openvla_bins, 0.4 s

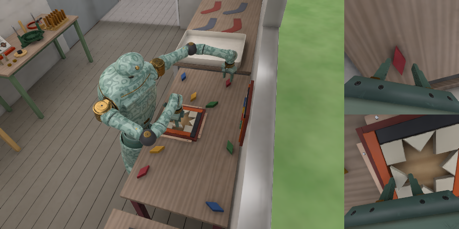R 40 56 1548, 9 68 73, 31 -72 62, 37. L 428 -279 1804, 7 66 74, -65 -53 54, 57. Base. Camera 1242, -9 -67 -74

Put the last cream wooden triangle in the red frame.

128 128 128 128 128 128 73 131 127 130 128 127 127 131 128 128 128
